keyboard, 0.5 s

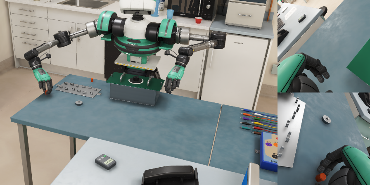R -482 880 1715, -1 100 0, 75 1 -66, 20, tips 15 28 125, 24 63 126, 6 63 125, -10 40 66, -21 39 60. L 219 778 1607, 0 100 -1, 54 0 84, 23, tips 15 -28 125, 24 -66 125, 6 -66 126, -10 -40 66, -22 -39 60. Base. Camera 1750, 3 45 89, 100 -6 0

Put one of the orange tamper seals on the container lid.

R> x20 thumb 0 6 0 index 0 -7 0 middle 0 -6 0 L> x1
